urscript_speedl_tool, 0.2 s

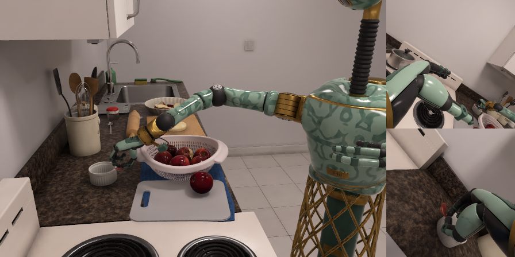R -228 458 889, -31 95 -1, -93 -31 -20, 0, tips 14 31 90, 16 45 92, 5 37 58. L 296 243 552, -64 9 76, 76 12 63, 81, tips 13 10 103, 18 -89 104, 3 -89 105. Camera 534, 0 35 94, 100 0 0

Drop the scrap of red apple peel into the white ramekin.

speedl(in_tool([-0.160, 0.114, 0.058, -0.35, -0.17, 0.55]), a=5) # right
rq_move(254) # right
set_thumb([0.000, 0.000, 0.000]) # right
set_index([0.000, 0.000, 0.000]) # right
set_middle([0.000, 0.000, 0.000]) # right
speedl(in_tool([0.000, 0.000, 0.000, 0.00, 0.00, 0.00]), a=5) # left
rq_move(0) # left
set_thumb([0.000, 0.000, 0.000]) # left
set_index([0.000, 0.000, 0.000]) # left
set_middle([0.000, 0.000, 0.000]) # left
